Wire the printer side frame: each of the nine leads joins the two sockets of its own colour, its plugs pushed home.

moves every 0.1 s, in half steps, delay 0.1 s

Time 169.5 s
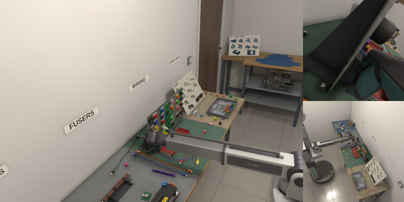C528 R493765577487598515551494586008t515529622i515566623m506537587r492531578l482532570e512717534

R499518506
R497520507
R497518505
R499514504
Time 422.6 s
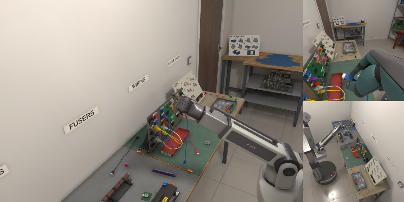C528 R536675549465576554584500554000t518536622i516562622m507532572r492529565l483531558e553652501

R493520518m500500498
R492520522t500508497i501491498
R490516532r499500498l501500500
R487512543
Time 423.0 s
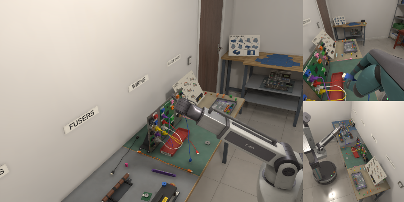C528 R535679554465576554584500554000t519537622i516563622m507532570r492529564l483531557e552655505

R486510547
R485512551
R480520558t499509497i501489498
R477526565
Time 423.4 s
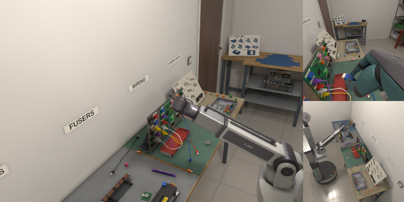C528 R532682563465577554584500554000t519537622i516563622m507532570r492529564l483531557e550656512

R474536568500498500500t500511496i502487497
R471546566500492500500t501514494i502486496
R464562551500482500500t501517493i502485496
R459574532500474500500t501518492i503482495
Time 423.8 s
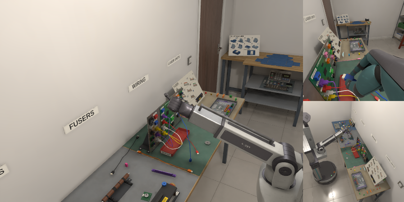C528 R525693578462577552581500559000t518536622i516562622m507532570r492529564l483531557e545666525

R456580514500468500500t501519492i503480494
R454582506500464500500
R456580504500464500500
R456576504500466500500t501520491
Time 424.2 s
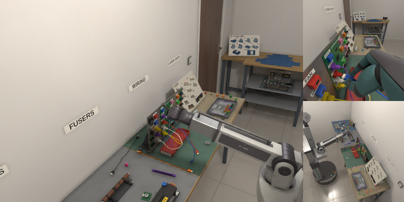C528 R515710580451577541564500577000t518536622i516561622m507532570r492529564l483531557e546680528

R455556510500476502500
R455534518500486502500
R465516519500492500500
R476506512
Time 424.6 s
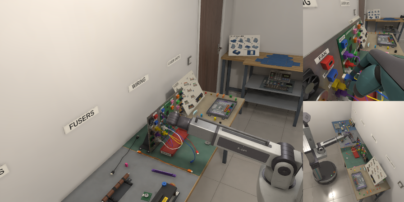C528 R506719583446577535554500584000t518536622i516561622m507532570r492529564l483531557e543688531

R487502506t501517493i503484495
Rt500511496i501490498
Rt500508497i501492498
hold
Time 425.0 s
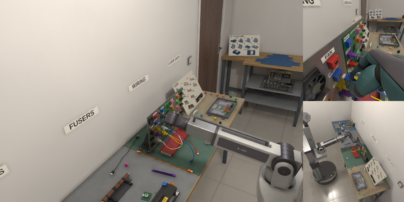C528 R504719584446577535554500584000t518536622i516562622m507532570r492529564l483531557e542688532

hold
R495500505504494497500t500509497
R491502508507490495500
R493502507
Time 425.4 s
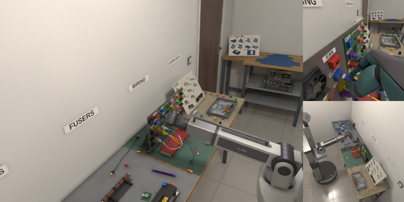C528 R503719585446577535550497586000t518535622i516562622m507532570r492529564l483531557e542689532

R493500507502498500500
hold
R496500503
R496498503501500496500
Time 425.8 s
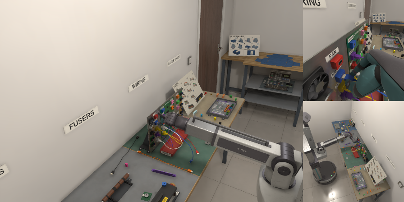C528 R503719585446576535549496587000t518535622i516562622m507532570r492529564l483531557e541689533

R496498503501498494500
R497500505500494498500
R499502506497492507500
R501504504497498515500
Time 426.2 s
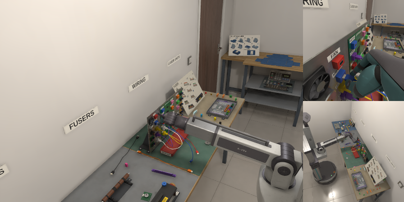C528 R502719586445577533546496589000t518535622i516562622m507532570r492529564l483531557e542688534

R498506500497506517500
R496504499499512508500
R496500499500510500500t501511496i501491498
R494498501502502489500t502513495i502489497
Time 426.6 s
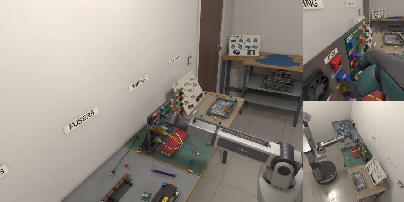C528 R502719585441573535551500586000t517535622i516562622m507532570r492529564l483531557e543690533

R494498503503494485500t502515494i502487496
R499500504503494493500t502516494i502484496
R499502504501498504500t502517493i503482495
R498502502t502519492i503480494
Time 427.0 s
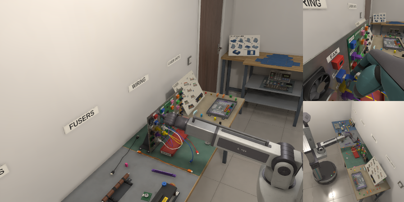C528 R502719586444575535549496587000t518536621i516562622m507532570r492529564l483531557e541689533

Rt502517493i503482495
Rt502519492i503480494
hold
Ri503481494
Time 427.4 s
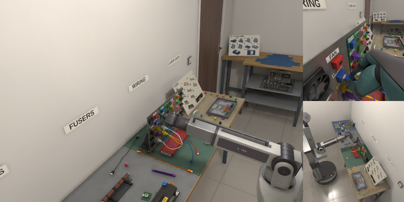C528 R502719586444575535549497587000t518536622i516561622m507532570r492529564l483531557e542689533

hold
R496502501507504505500
R496502499516510509500
R498504498519508517500
R498506498518502523500
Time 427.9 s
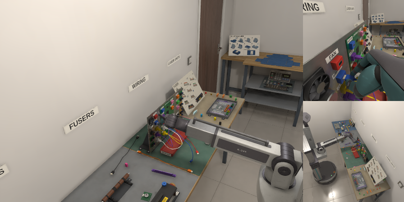C528 R502719585442569543553493584000t517537621i516562622m507532570r492529564l483531557e542694530

R500506500517500525500
R500506500514500524500
R498506500514500524500
R498506502514502522500t501520491i504479493
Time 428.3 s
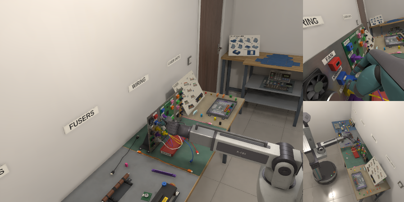C528 R502719585431552550555492583000t517537621i516562622m507532570r492529564l483531557e546702527

R496506501515506516500t500517493i503482495
R494506499512508510500t500519492i503480494
R496502503505498505500t501516493i501482494
R497500507496488501500t502519492i503480493
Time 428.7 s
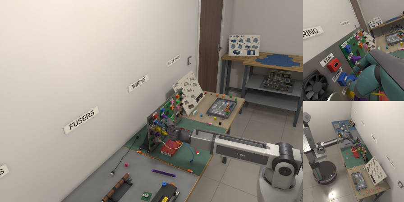C528 R502720585428539557559491580000t515537621i516562622m507532570r492529564l483531557e547707525

R495498507487498498500i504478493
R492496503481512497500
R492498503487506496500
R495502505500492498500
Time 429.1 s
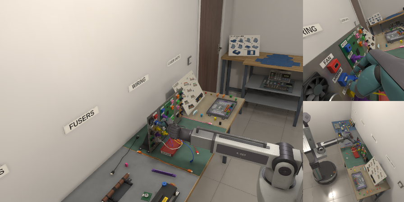C528 R502719585428544554559497581000t515537621i517562622m507532570r492529564l483531557e546703526

R497506507511486502500
R495508507515488505500
R492504503505504503500
R490500502492516501500
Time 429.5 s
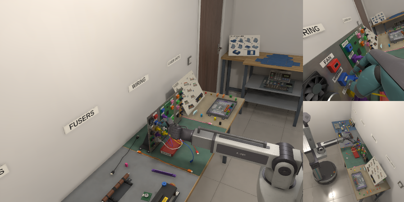C528 R502720586424541551554494584000t514537621i518562622m507532570r492529564l483531557e549706527

R491500504491508497500
R493502505499496496500
R495502505501492496500
R493502505502496498500
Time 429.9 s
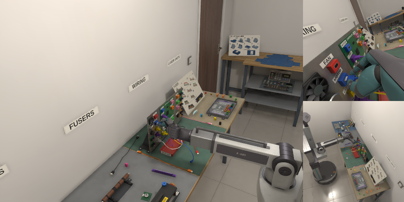C528 R502719585427543554558496582000t514537621i518562622m507532570r492529564l483531557e546704526

hold
hold
R493502505495504505500
R492504503490510512500
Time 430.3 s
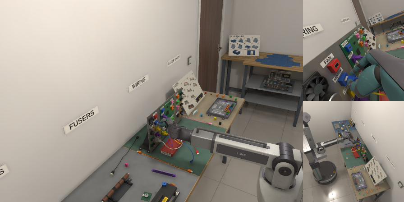C528 R502719585427543553557496582000t514537621i518562622m507532570r492529564l483531557e547704526

R491504504489512516500
R491504504489508516500
R493502505490496510500
R494502509490488502500
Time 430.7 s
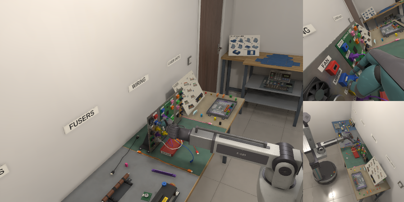C528 R501719585426538555562509578000t513538621i518562623m507532570r492529564l483531557e546703527

R491500508486500499500
R489498504481512497500
R489500504489506496500
R493502507500492498500
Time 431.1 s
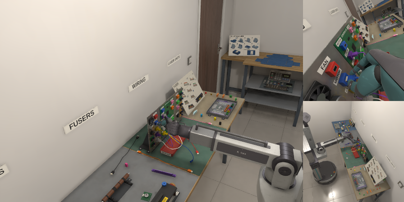C528 R501719586426543552563516576000t512538621i518562623m507532570r492529564l483531557e544699528

R495504507511484502500
R495508505515488505500
R492506503505502503500
R490502500492514501500
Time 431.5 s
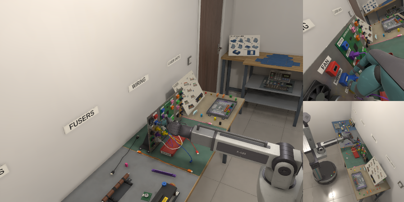C528 R501719586422539549558512581000t513538621i518562623m507532570r492529564l483531557e547702528

R490500502491508497500
R493500505499496496500
hold
R492502503500496498500
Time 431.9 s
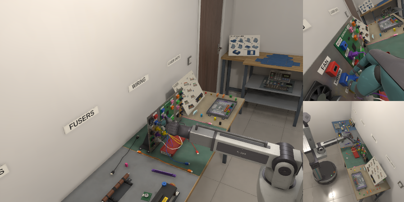C528 R501719586425542551560514579000t513538621i518562623m507532570r492529564l483531557e546700528

R492502503500498498500
hold
hold
R490504502503510506500
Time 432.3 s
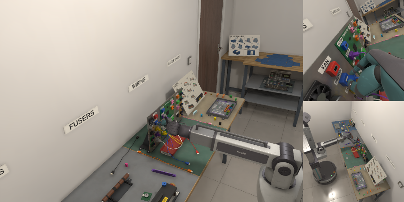C528 R501719586425542550560513579000t513538621i518562623m507532570r492529564l483531557e546700528

R488506500504518509500
R491504504501506506500
R491502508494490501500
R489500508487498498500
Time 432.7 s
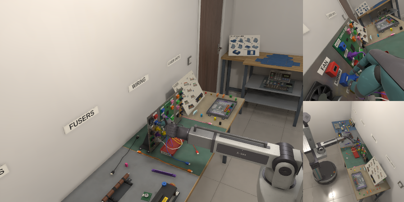C528 R501719586426538555564515576000t513538621i518563623m507532570r492529564l483531557e544701528

R487500504483512495500
R489502504489506496500
R491504508498492498500
R493506507509486503500
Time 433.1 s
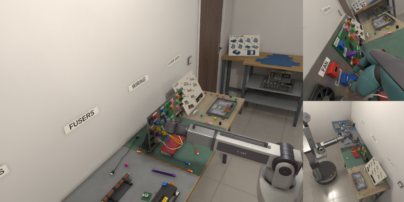C528 R500719586428544553566520573000t512538621i518563623m507532570r492529564l483531557e542698529

R493506507514488508500
R491504504503502506500
R488502502492514501500
R491502504493508497500
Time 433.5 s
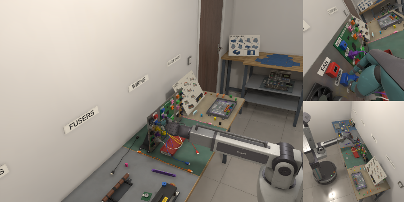C528 R500719586424539552562519576000t512538621i518563623m507532570r492529564l483531557e544700528

R493502505499496496500
R493502505499492496500
R493504505500496498500
hold
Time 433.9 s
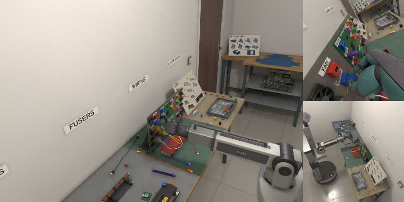C528 R500719586426542552564520575000t512538621i518563623m507532570r492529564l483531557e543699529

R492502503
hold
R491502504501504492500
R486500502504506487500
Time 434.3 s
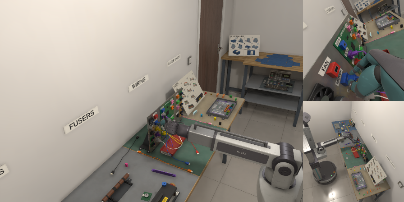C528 R500719586427543554565518574000t512538621i518563623m507532570r492529564l483531557e542699528

R489502504504498491500
R491504508502490500500
R491504508503494504500
R489504506503502504500
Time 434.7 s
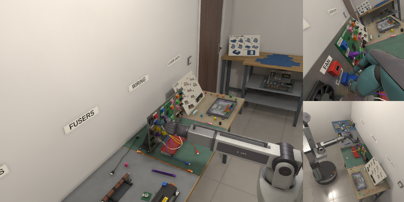C528 R500719586427544553564515576000t512539620i518563623m507532570r492529564l483531557e542699528

R489504504
hold
hold
R494502503t505514495i501481495
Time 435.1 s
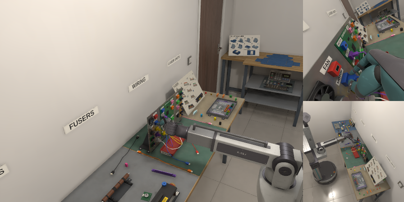C528 R500719586428542555565515575000t512539620i518563623m507532570r492529564l483531557e541700528

R500502502t504511497i500484496
R500502500t504509497i500487496
R500500500t504509497i500489497
R500500500t503508497i500490498
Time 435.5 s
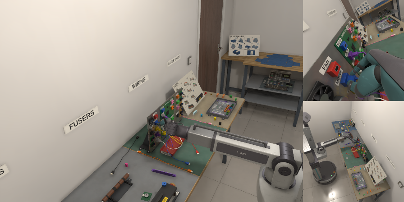C528 R500719586427542554565515575000t513536622i516562622m507532570r492529564l483531557e542700528

Ri500491498
R500500498t503505499i501494499m500500502r500500499l501500502
Ri501494499m500501504r500500501l501500504
Rt503506498r500500502
Rt503507498i501492499
R500500500t502505499i501494499l500500501
Rt500502500i500498500m500500499r500500499l500500499
Rt500499500i499500500
Ri499501500
R502500500t500499500i500501500
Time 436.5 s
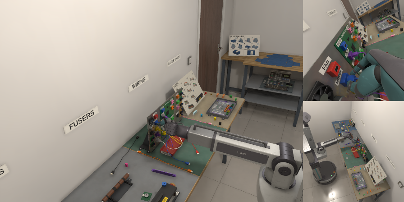C528 R500719586427542554565514575000t513535622i516564623m507533573r492529566l483530558e543700527

R513496496t500499500i500501500
R525488489500498500500t500497500i500503500
R529476481500490498500t501492500i500506501m500500504r500500503l500500502
R528468475499482496500t502493500i500504500m499501508l501499505
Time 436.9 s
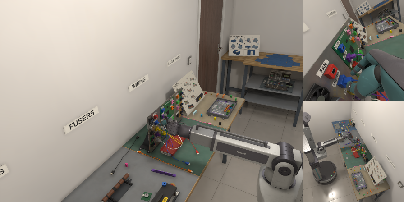C528 R505716583426543552562514577003t513532622i516567623m507533574r492529567l482530559e548697525

R520464474499474496500m499500507r499500503l500501508
R508464476501466496500i499500500m500501503r499500503l500501505
R502464479501464494500m500501503r499501503l500501504
R502466479499464494500m500501503r500501503
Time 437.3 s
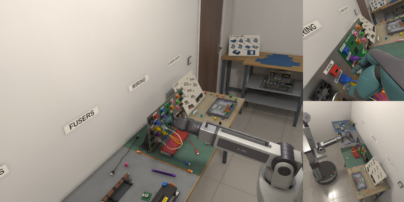C528 R507708577418546534543512589009t514527622i515569623m507534580r492530572l482531565e560690524

R504470479499462494500i500499500m500501503r500501503l500501502
R504476477501462494500m500501503r500501503l500501502
R502486477501464494500m500501503r500501503l500501502
R500498480501464494500m500501503r500501503l500501502
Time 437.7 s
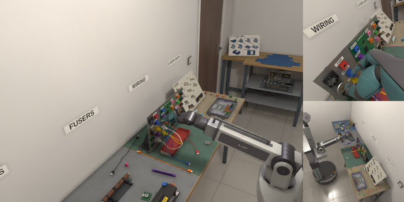C528 R508703571414549513521511597010t514527622i515568623m507535584r492531576l482531567e567686526

R500510480501462494500l500501503
R500518480501462494500
R500528478501464494500
R500538478501464494500
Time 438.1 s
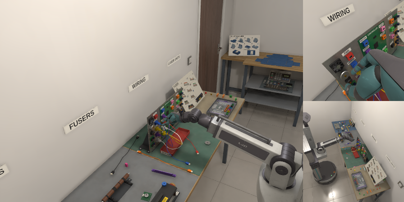C528 R508706566416553490494510599010t514527622i515568623m507536586r492532578l482532570e574686530

R500548480503464493500
R500554480503464495500
R500562478503464495500
R498564478503462493500
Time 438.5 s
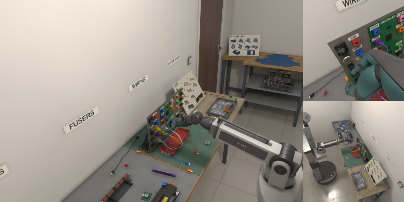C528 R508719559424557468466508594010t514527622i515568623m507536586r492532578l482532570e578695536

R498564478503464493500
R498560480503466495500
R499544484501474496500
R499528492501484496500
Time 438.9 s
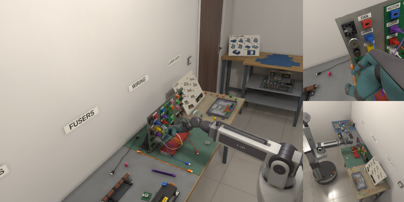C528 R509731554436560452445508583010t514527622i515568623m507536586r492532578l482532570e578704541

R499514496
hold
hold
hold
B499498500
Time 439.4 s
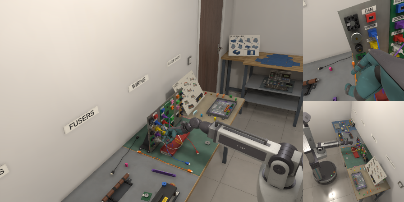C528 R509732553438561450442508581010t514527622i515568623m507536586r492532578l482532570e578705542

B494490500
B488480500
B482470500
B478462500
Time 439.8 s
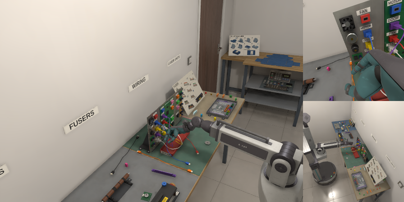C528 R515733559438561451442508581010t514527622i515568623m507536586r492532578l482532570e585705548

B475456499
B473454499
B473455500
B475457500
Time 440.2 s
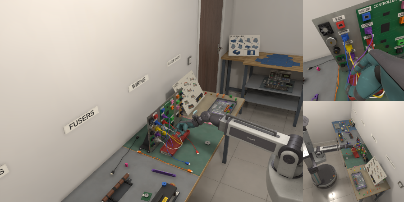C528 R533732573438561450442508581010t514527622i515568623m507536586r492532578l482532570e602705562

B479462500
B483470500
B488480500
B494491500
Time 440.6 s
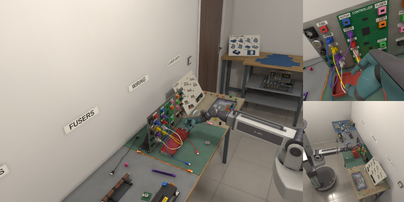C528 R546732584438561450443508581010t514527622i515568623m507536586r492532578l482532570e614705572

hold
hold
hold
hold
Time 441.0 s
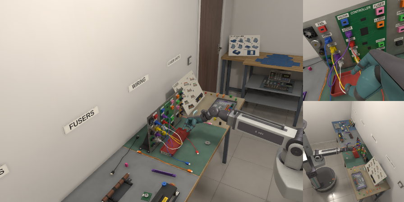C528 R545733583438561451443508581010t514527622i515568623m507536586r492532578l482532570e614705572

R499506494502490500500
R497512484504478499500
R496516478504470501500
R498516476506466501500
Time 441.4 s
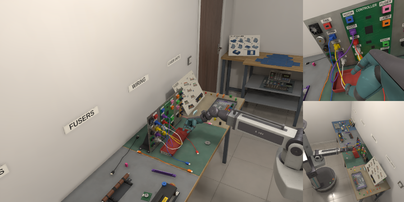C528 R546735580445562444432506573010t514527622i515568623m507536586r492532578l482532570e613706574

R498516476506464501500
R498516476506464501500
R496518476506464499500
R496518476506464499500
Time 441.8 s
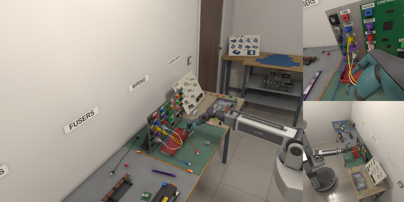C528 R546738574461565435415502552010t514527622i515568623m507536586r492532578l482532570e610709579

R498516476504464501500
R498516476504464501500
R496516476506464499500
R495516474506464499500
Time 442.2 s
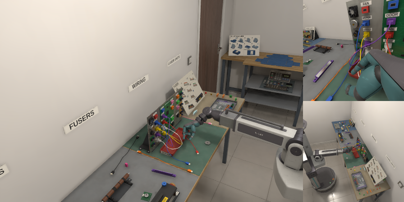C528 R546742568480568430404500528010t514527622i515568623m507536586r492532578l482532570e603711583

R495516474506464499500
R497516474506464501500
R497516474506466501500
R497516474506466499500
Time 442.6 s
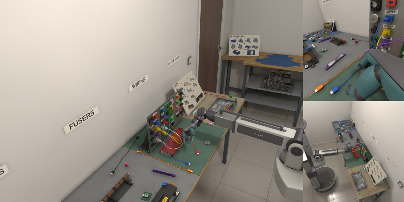C528 R546746562498572430400499501010t514527622i515568623m507536586r492532578l482532570e595713585

R495516474506464499500
R495516472506464501500
R497516472506464501500
R497516474506466499500
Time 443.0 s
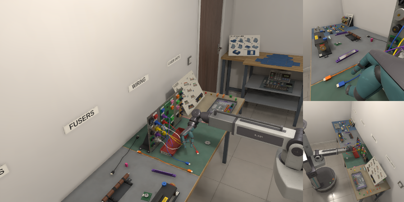C528 R546749557514575435402499478010t514527622i515568623m507536586r492532578l482532570e588714585

R498514478504472499500
R499510484502480500500
R499504492
R498500498500498500500
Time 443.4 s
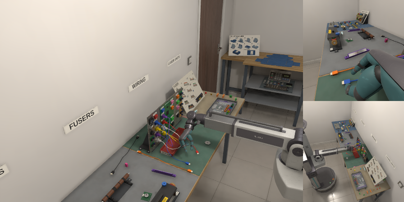C528 R546752553526576441408500460010t514527622i515568623m507536586r492532578l482532570e580715583

hold
hold
R497514492500498500500
R493528481500494500500
R489540472500490500500
